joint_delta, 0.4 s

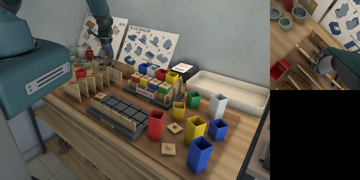R joints -10 69 71 40 29, 610 128 85, -57 19 -80, 76 -25 -60, 0, tips 18 54 119, 23 66 102, 3 69 107. Torso joints 748. Base. Camera -184 -377 498, 80 32 -51, 37 -93 0

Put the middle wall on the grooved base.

R500451527524501500t500503498i500498500m500498500
